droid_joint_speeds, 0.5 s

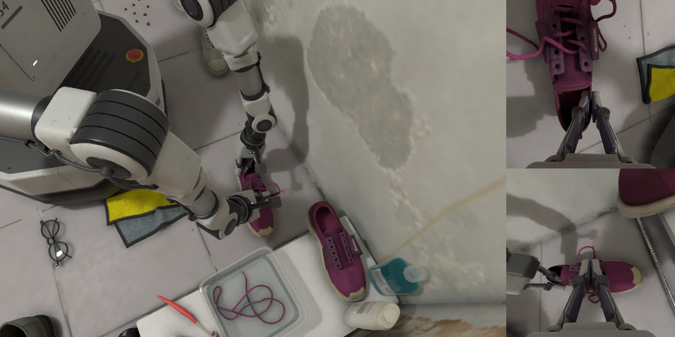R joints 101 -5 86 110 -38 52, 633 -77 133, 35 61 -71, 56 -75 -36, 2. L joints 96 -20 75 52 -30 -88, 538 6 63, -11 -35 -93, -85 -45 27, 4. Torso joints 30. Camera 648 -360 947, -8 40 -91, 95 32 5

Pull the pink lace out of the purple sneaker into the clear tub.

[0.05, 0.03, 0.02, -0.06, 0.00, 0.04, 1.00, 0.00, 0.00, 0.00, 0.00, 0.00, 0.00, 1.00, 0.000]
